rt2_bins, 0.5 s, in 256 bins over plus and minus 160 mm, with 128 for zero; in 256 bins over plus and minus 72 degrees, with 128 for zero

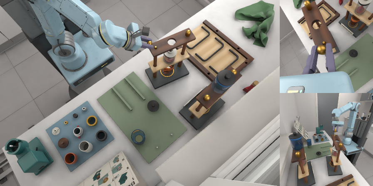R 480 267 348, 38 71 -59, 88 -47 0, 20. Base. Camera 853 -21 1055, -31 18 -93, 61 79 -5

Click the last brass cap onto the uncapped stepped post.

0 137 144 116 128 128 128 255 128 128 128
